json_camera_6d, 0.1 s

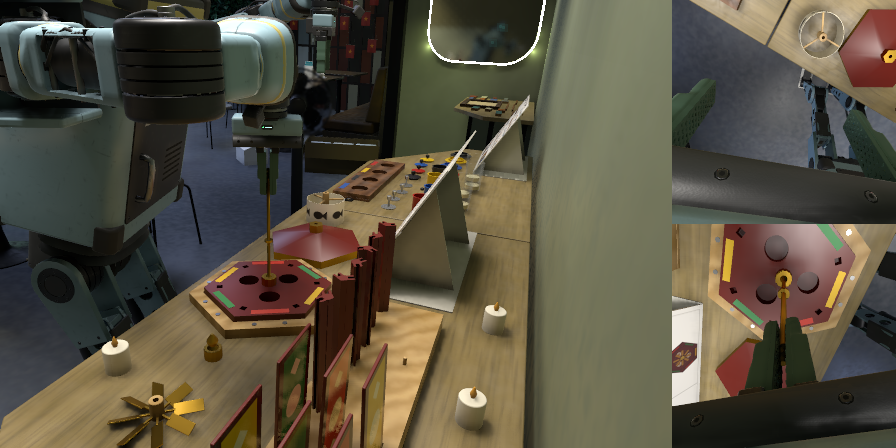R -117 -64 820, -4 93 37, -99 0 -12, 5. L -32 -405 1222, -4 93 37, -7 37 -93, 110. Base. Camera 468, 4 -93 -37
{"right": {"position": [-0.117, -0.064, 0.820], "rotation": [0.113, 0.370, -0.922, -0.993, 0.001, -0.121], "gripper": 0.005}, "left": {"position": [-0.032, -0.405, 1.222], "rotation": [0.997, 0.064, -0.052, -0.072, 0.368, -0.927], "gripper": 0.110}, "base": [0.000, 0.000, 0.000]}

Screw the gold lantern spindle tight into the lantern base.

{"right": {"position": [-0.117, -0.064, 0.819], "rotation": [0.507, 0.336, -0.794, -0.861, 0.152, -0.486], "gripper": 0.020}, "left": {"position": [-0.032, -0.404, 1.222], "rotation": [0.997, 0.065, -0.052, -0.072, 0.368, -0.927], "gripper": 0.110}, "base": [0.000, 0.000, 0.000]}
